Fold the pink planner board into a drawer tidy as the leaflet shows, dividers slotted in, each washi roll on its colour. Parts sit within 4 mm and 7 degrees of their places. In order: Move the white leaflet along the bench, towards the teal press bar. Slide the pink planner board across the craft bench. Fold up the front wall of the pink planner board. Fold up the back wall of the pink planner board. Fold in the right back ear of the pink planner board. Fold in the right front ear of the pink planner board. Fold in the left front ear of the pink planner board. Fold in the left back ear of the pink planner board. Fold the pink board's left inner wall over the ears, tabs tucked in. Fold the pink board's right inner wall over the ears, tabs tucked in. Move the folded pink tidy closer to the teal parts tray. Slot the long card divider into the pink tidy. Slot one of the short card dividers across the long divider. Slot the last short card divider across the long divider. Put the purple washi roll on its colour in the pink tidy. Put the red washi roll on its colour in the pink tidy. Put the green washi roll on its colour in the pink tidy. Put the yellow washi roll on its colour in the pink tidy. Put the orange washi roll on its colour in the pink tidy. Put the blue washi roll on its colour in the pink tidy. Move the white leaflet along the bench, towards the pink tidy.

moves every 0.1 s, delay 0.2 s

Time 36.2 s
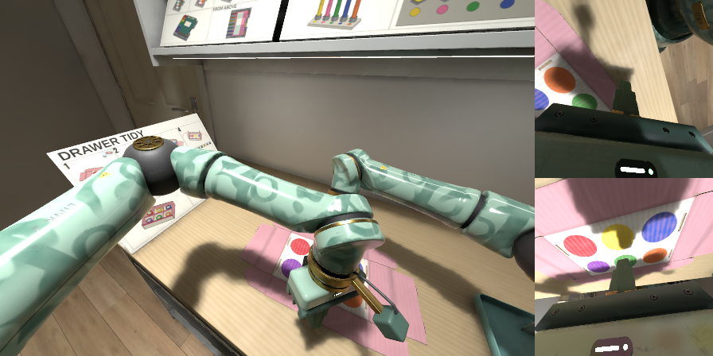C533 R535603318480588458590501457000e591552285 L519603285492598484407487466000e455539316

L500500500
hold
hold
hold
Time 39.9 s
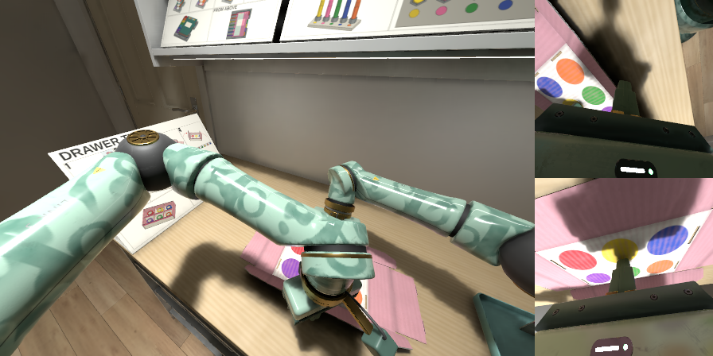C533 R535611319479588457590500457000e590557286 L520605290502600505406504466000e454535316

L505496512501486497500
L505498513499483497500
L505502513499483497500e499510502
L505504513499482497500
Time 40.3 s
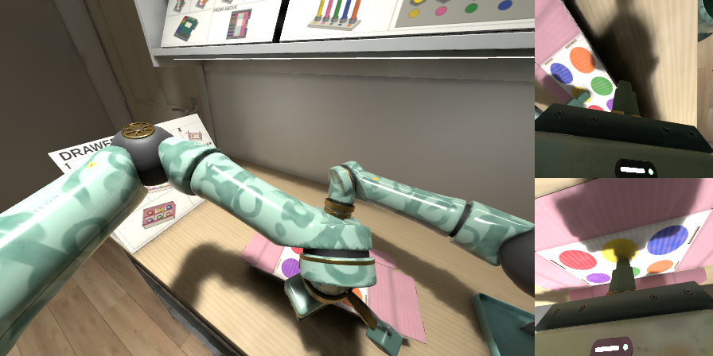C533 R535611319479588457590500457000e590557286 L522602294507599516411513457000e454533316

L505507514499482498500
L504511514498482498500
L504512514498482498500
L503515514498482498500
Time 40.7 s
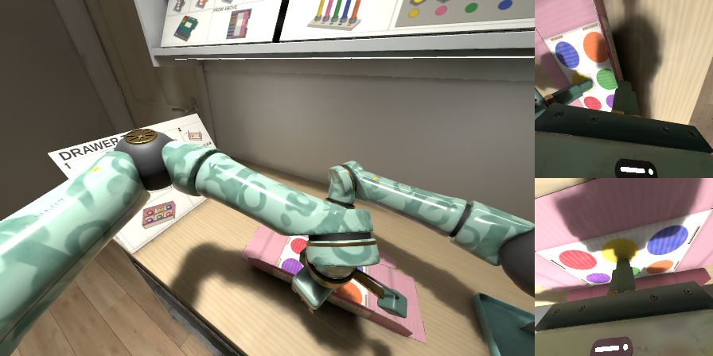C533 R534611319479588457590500457000e590557286 L525601299508598516425517436000e454536316

L502517512498482498500
L499518508497482499500
L502511507498483498500
L501510504499489499500
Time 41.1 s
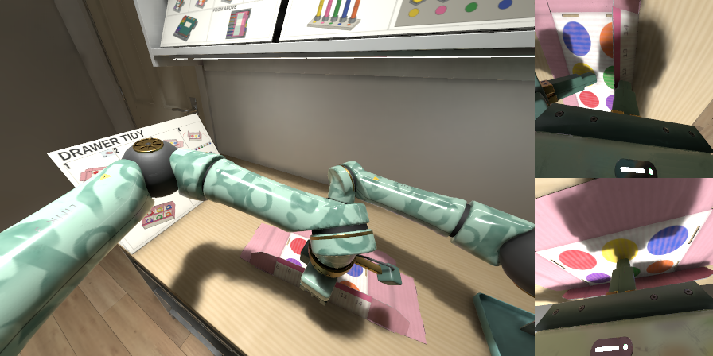C533 R534611319479588457590500457000e590557286 L527605304508598517444518419000e454540316

L501511504499496499500
L500510504
hold
hold
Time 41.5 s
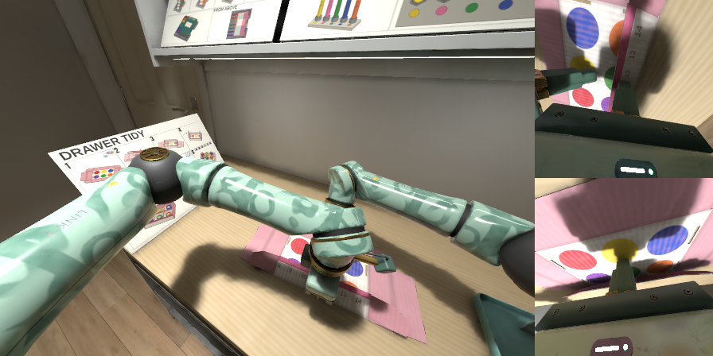C533 R535611319479588457590500457000e590557286 L528608306508598517458518411000e454543317

hold
hold
hold
hold
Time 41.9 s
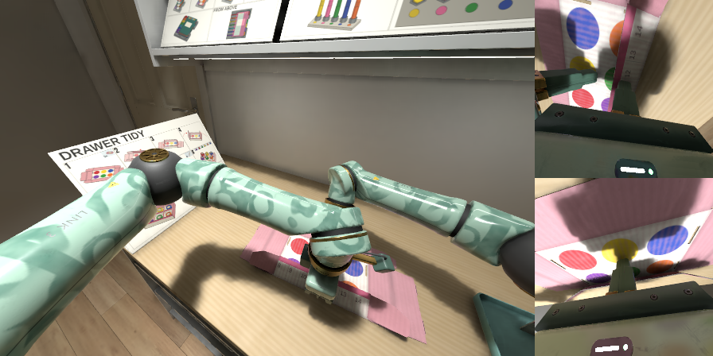C533 R535611319479588457590500457000e590557286 L528608306508598516458518411000e454543317

hold
hold
hold
hold
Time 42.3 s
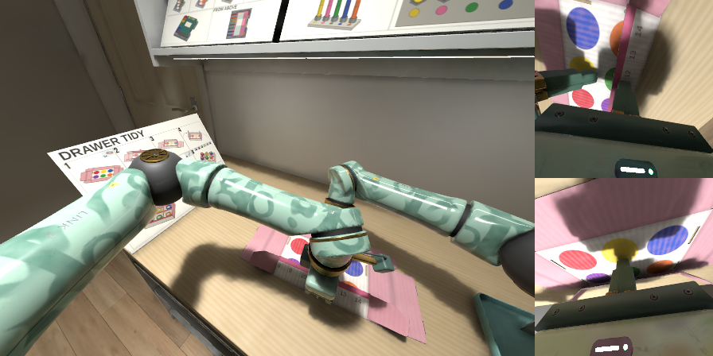C533 R534611319479588457590500457000e590557286 L528608306508598516458518411000e454544317

hold
hold
L499504500
L497496497
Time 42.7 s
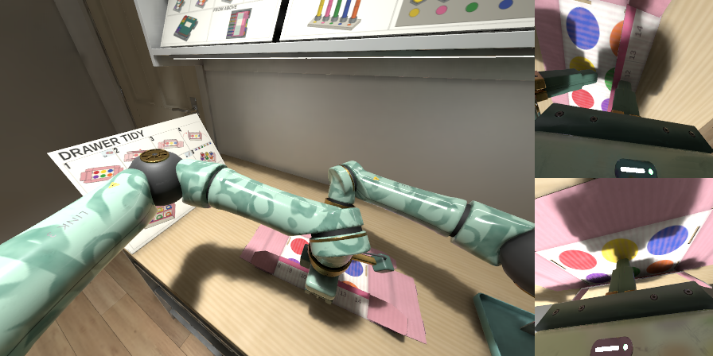C533 R534611319479588457590500457000e590557286 L528609306508598516458518411000e454544317

L496486494
L495482492
L496482492
L498484495
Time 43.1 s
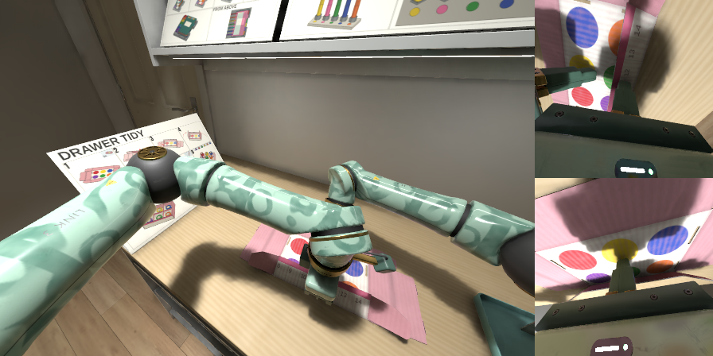C533 R534611319479588457590500457000e590556286 L527607305508598516458518411000e454542317

R501505500502499499500 L499487499
R502492502506494499500 L499493500
R504479507511489500500 L501498503501500500500
R507477515516484500500 L508503515506500497500
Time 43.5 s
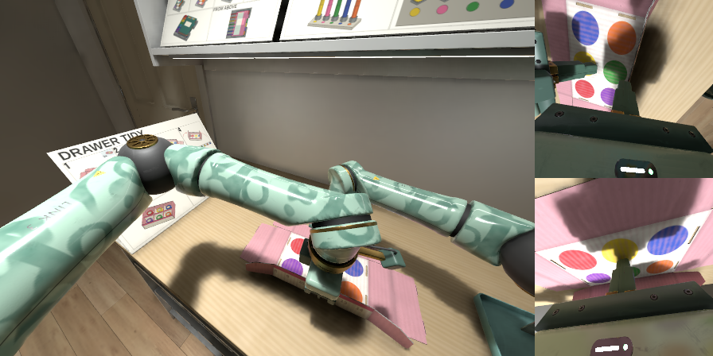C533 R534611319480588457590500457000e590556286 L526600302508598516458518411000e453537316

R510485521519481499500 L513508526512500495500
R512494526519479497500 L512516526514500494500
R513499528519478496500 L509521519513500494500e502515501
R513501529518479495500 L505521510511500494500
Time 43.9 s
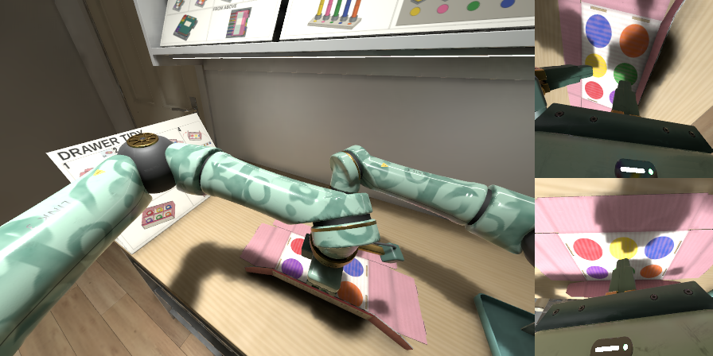C533 R537603325488596474598507480000e592549285 L528600308511596524459527413000e454537316

R514501529518479493500 L503520504510500495500
R514503528517478491500 L501516500507500497500
R513505527516479491500 L500512499
R510512521510487494500 L499507499
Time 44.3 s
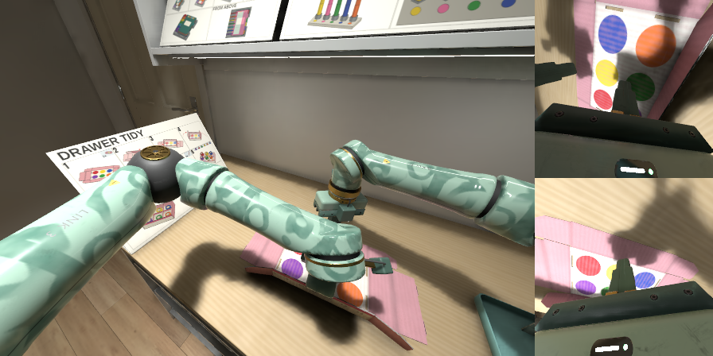C533 R542604336498600496600502509000e592544285 L531608314518590539462543418000e455542316

R507518514504495497500
R504519508 L499505500
R501514503501500500500
R500508500
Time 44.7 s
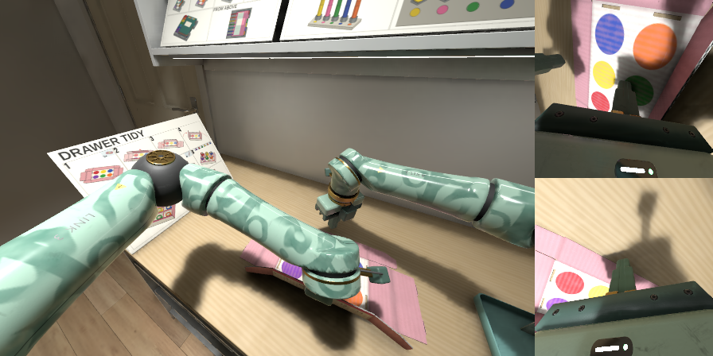C533 R548609347508599515594488533000e592546285 L531611314520588543463548420000e455544316

R500503500
hold
hold
hold
R498501497 L500506500
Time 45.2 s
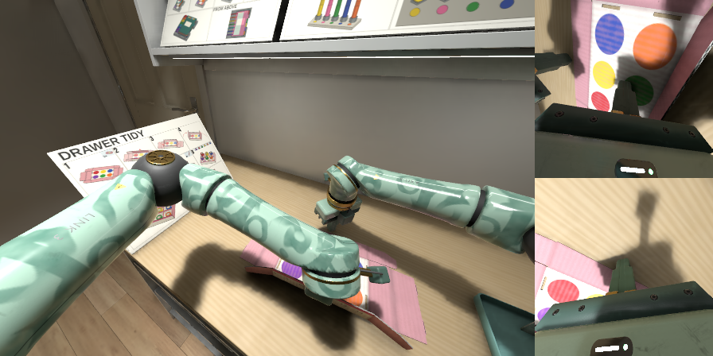C533 R548612347508598516594488533000e591548286 L531611314520588543463548420000e455544316

R497501494 L500507500
R497500494
R498500496
R499498497
R499496497
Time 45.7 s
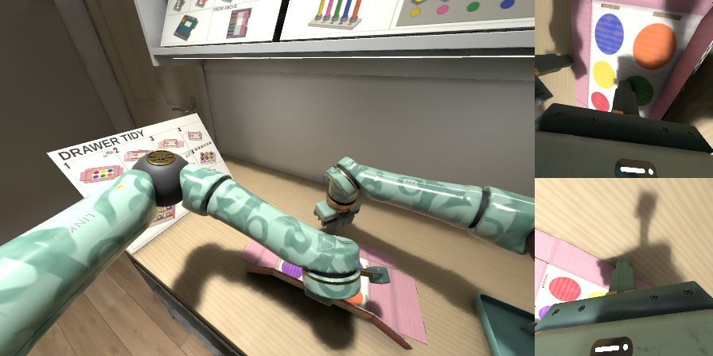C533 R547612346508598516594487533000e592548285 L532611314520588543463548420000e455544316

R499494497497500501500
R498493496495500503500
R498493495493500504500
R498492494491500504500
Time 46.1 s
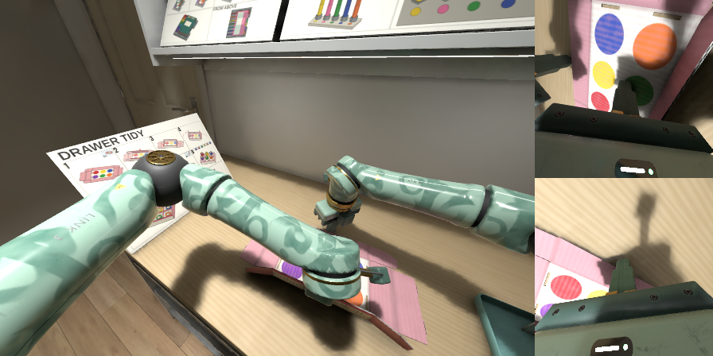C533 R547611346508598516594487533000e592547285 L531611314520588543463547420000e455544316

R497491493490499504500
R496491493489499505500
R496492492489500505500
R495492491489500505500
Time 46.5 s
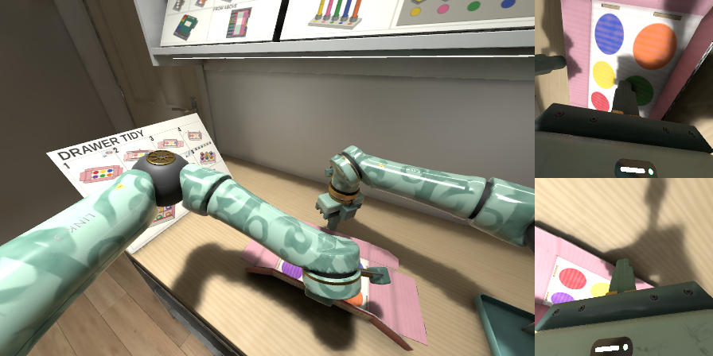C533 R547608344502600505594496534000e591545286 L532611314520588543463547420000e455544316

R495493489489500505500
R495495489490501504500
R495497489493507502500
R494498488496514500500
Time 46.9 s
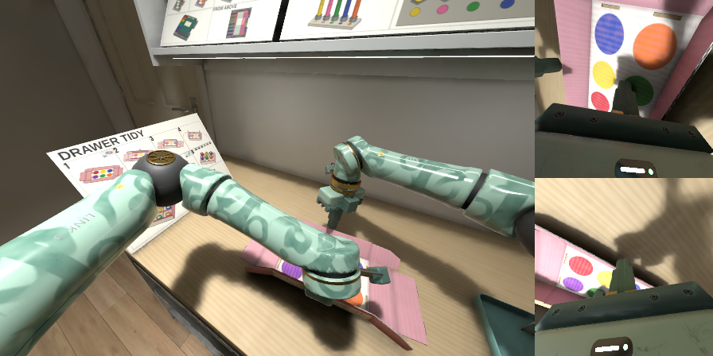C533 R545604342495599490594508534000e588544287 L531611314520588543463547420000e455544316

R494499488498517498500
R494501489498517497500
R494503489498517498500
R494504488498518498500e506510497
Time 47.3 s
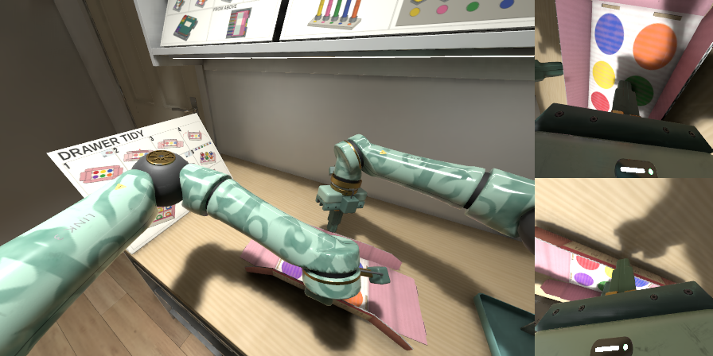C533 R543602337493599485598510517000e589544287 L531611314520588543463547420000e455544316

R495505488498518498500
R494506488498517498500
R494508488498517497500
R494510489498517497500
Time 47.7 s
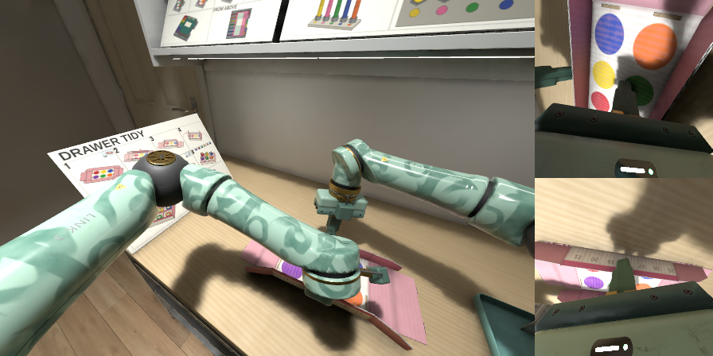C533 R541604333493599485599506491000e591547286 L532611314520588543463547420000e455544316

R495511491498518498500
R497511494499517498500
R497512495499510499500
R496514495
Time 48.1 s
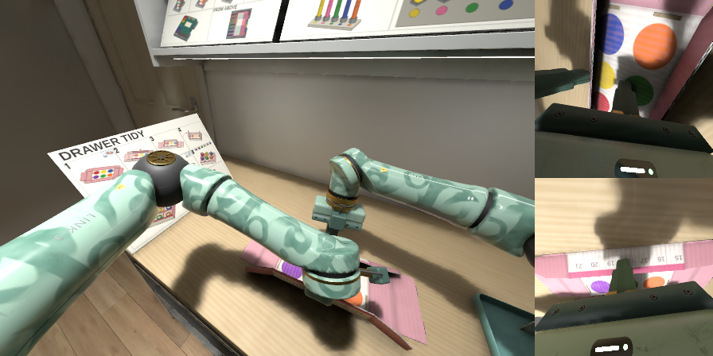C533 R539607328493599485594502466000e593550285 L531611314520588543463547420000e455544316

R497513496
hold
R497512497
R497511497499500500500
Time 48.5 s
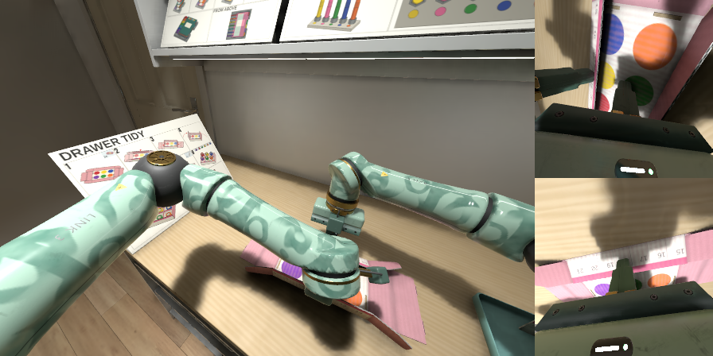C533 R539608328492599485590501457000e593552285 L531612314520588543463548420000e455544317

hold
hold
hold
hold
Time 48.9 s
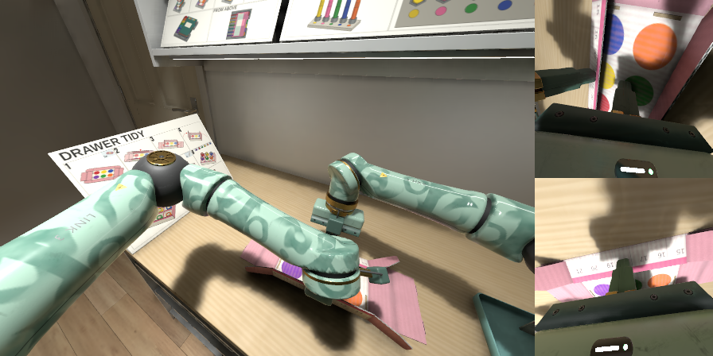C533 R539609327493599485591500457000e593552285 L531612314520588543463548420000e455544317

hold
hold
hold
hold
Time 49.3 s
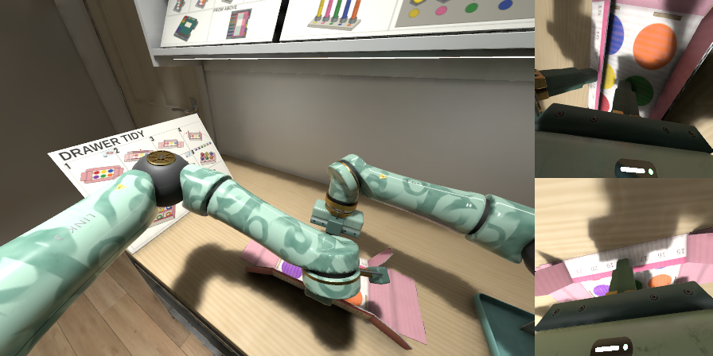C533 R539610327493599484591500457000e593553285 L531611314520588543463548420000e455544316

hold
hold
hold
hold
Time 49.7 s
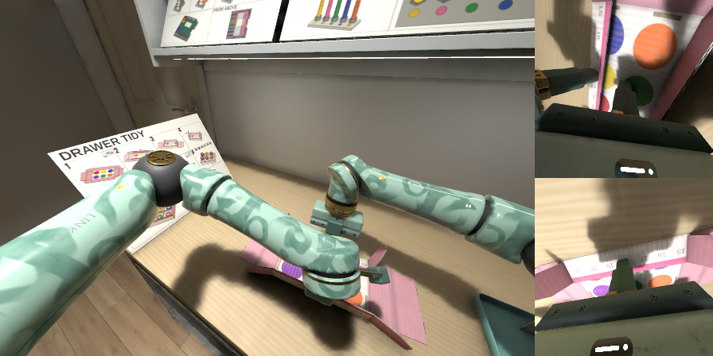C533 R539610327493599484591500457000e593553285 L531611314520588543463548420000e455544316

hold
R500494504
R502484507
R503479509
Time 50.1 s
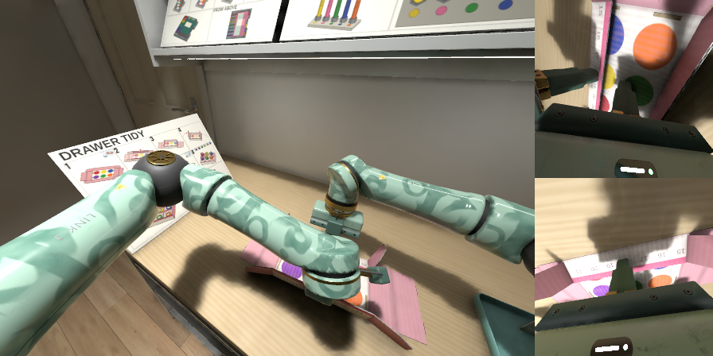C533 R539610327493599484591500457000e593553285 L531611314520588543463548420000e455544316

R504481509
R503485506
R504487502 L499505501499499500500
R519492499504500497500 L498496501495493497500
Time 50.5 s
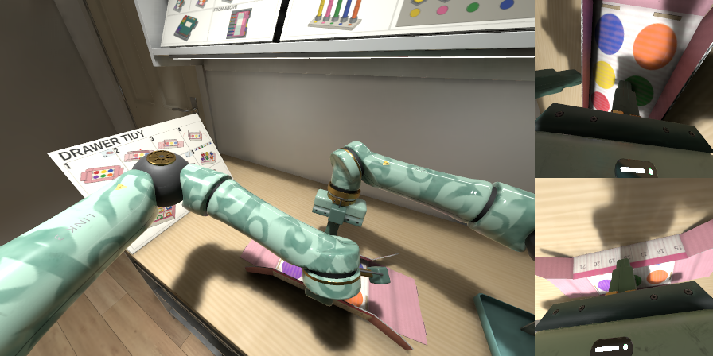C533 R540602330493598484591500458000e592548285 L532611314520588543463547420000e455544316

R537497498508500493500 L498486501490486494500
R545499498512500490500 L496484502487479492500
R547498498515500488500 L493489504484474490500
R546499498516499487500 L492496507484473491500
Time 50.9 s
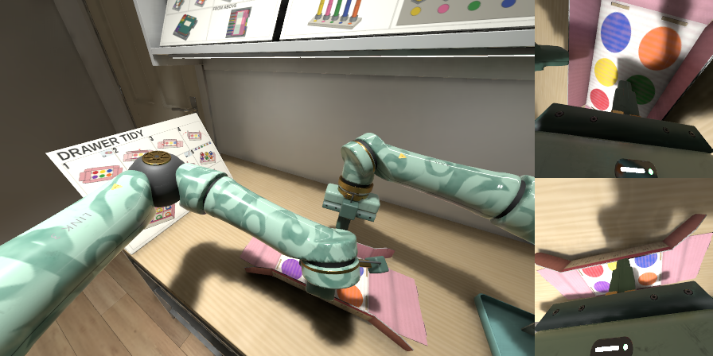C533 R548599330497599490590498457000e598544282 L531609314520590539474543414000e453544316

R544503499515499488500 L491500508484472492500
R534516499510500492500 L491501507483472493500
R522527498505500495500 L491501508483472494500
R511520499 L491501509484472496500
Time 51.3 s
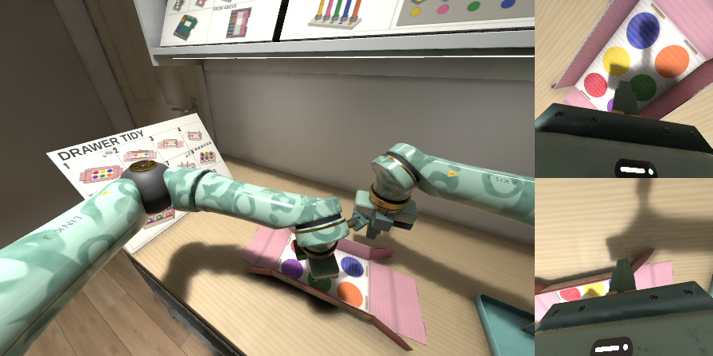C533 R566599329513599511590493457000e611542271 L528606316519594526510525404000e446550317

R503507499 L490501508484471497500
R500500499 L491502506484471498500
L492505506484471499500
L494509504484471500500
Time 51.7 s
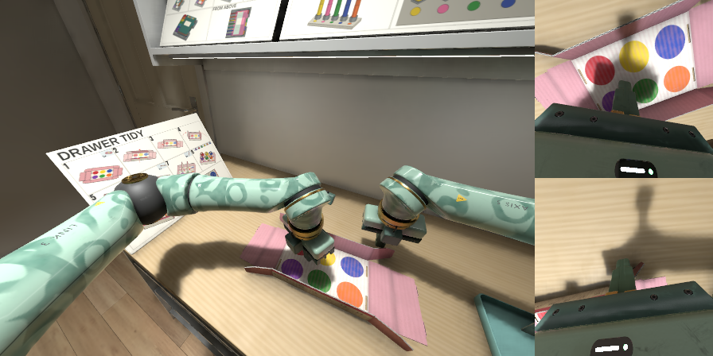C533 R574607329519597518590490457000e614545268 L524606320519598509556496417000e441557317

L496512501485473501500e500520496
L498513499490482501500
L499512499496492501500
L500507499
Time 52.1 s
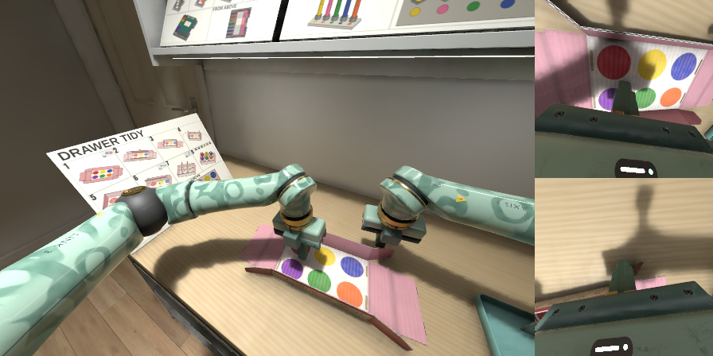C533 R574607329519597518590490457000e614545269 L521609322519598495583481447000e439564316

hold
hold
hold
R504500490498501502500 L500506499
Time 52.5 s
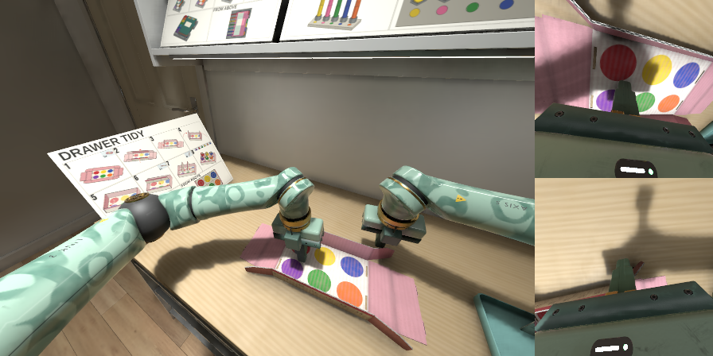C533 R574607329519597518590490457000e614545269 L521612322519598491589479459000e440566315

R508500480496501505500 L500507500
R506500476495500506500
R501501476494500506500
R495501477493500507500
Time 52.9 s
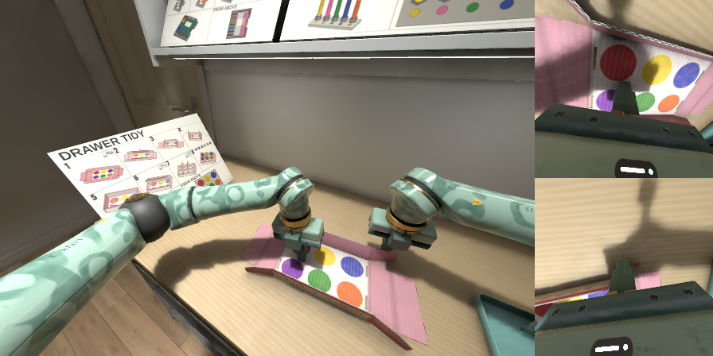C533 R576607324515598514590493456000e617546266 L521612322519598491589479459000e440566316

R490502479493500507500
R484504482495500508500
R479505485496500511500
R475506491499499512500
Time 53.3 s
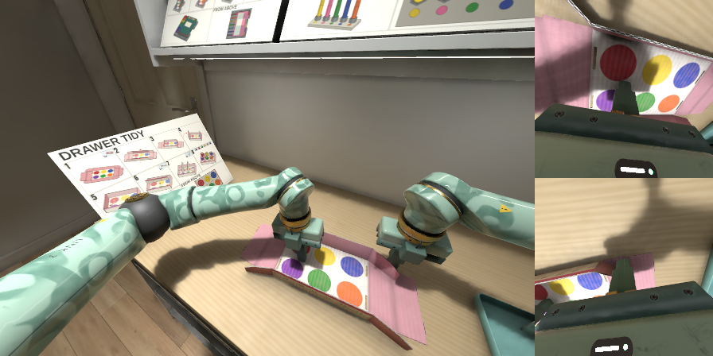C533 R573607314505600505590498457000e621547261 L521612322519598491589479459000e440566316

R474506497503500511500
R477504502504500510500
R480503505504500510500
R481502510503500507500
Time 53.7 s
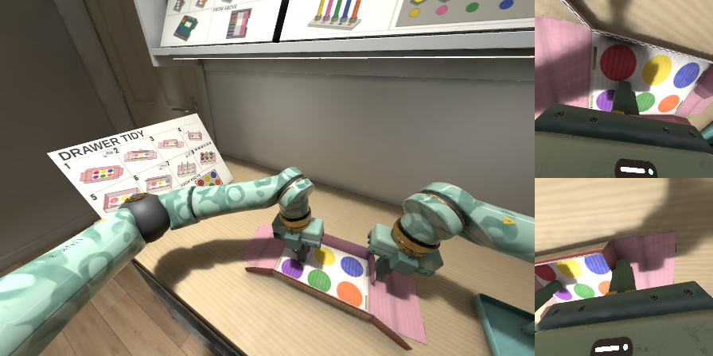C533 R562610311489599506589513457000e622552259 L521612322519598491589479459000e440566316

R484500515502500504500
R487500520
R492500519
R504499498499500497500
